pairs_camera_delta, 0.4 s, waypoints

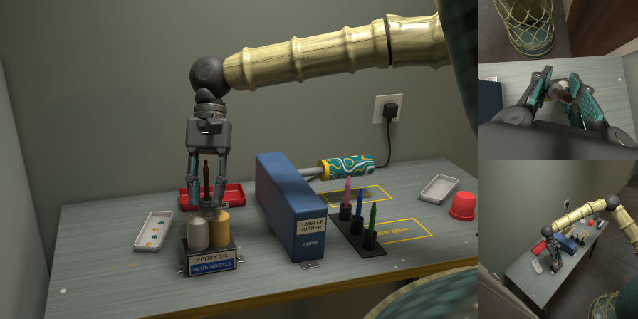R -63 70 896, -5 100 -8, -99 -4 11, 31. Camera 613, -1 -90 -43

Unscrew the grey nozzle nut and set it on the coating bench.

position x=+6 y=+0 z=+2 rotation rx=-1.3 ry=-44.5 rz=-20.9 grip=-30
